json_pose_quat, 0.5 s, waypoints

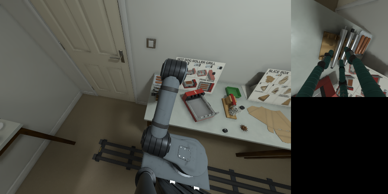R 548 126 935, 54 0 -84, 42 87 27, 46. Base. Camera 8 183 1677, 53 11 -84, 20 -98 0
{"arm": {"position": [0.548, 0.126, 0.935], "rotation": [0.272, 0.248, 0.927, 0.072], "gripper": 0.046}, "base": [0.000, 0.000, 0.000]}

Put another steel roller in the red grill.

{"arm": {"position": [0.569, 0.126, 0.902], "rotation": [0.272, 0.254, 0.926, 0.070]}}
